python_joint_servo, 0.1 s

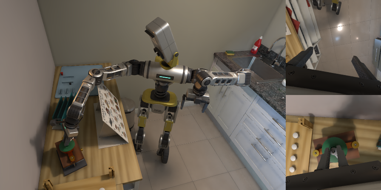R joints 100 46 -108 50 -96 73 55, 608 -486 176, 25 -28 -93, -75 -66 0, 20. L joints 131 45 -101 108 -57 98 -117, 365 171 343, 0 0 -100, 0 100 0, 110. Torso joints 479. Base. Camera 1125 -59 1047, -75 -6 -66, -15 99 8
right.servo_j([1.740, 0.803, -1.877, 0.878, -1.675, 1.272, 0.954])
right.gripper.move(0.020)
left.servo_j([2.291, 0.777, -1.765, 1.889, -0.991, 1.716, -2.036])
left.gripper.move(0.110)
torso.move(0.479)
base.move(0.000, 0.000, 0.000)

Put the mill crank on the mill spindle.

right.servo_j([1.739, 0.803, -1.877, 0.880, -1.676, 1.270, 0.956])
right.gripper.move(0.031)
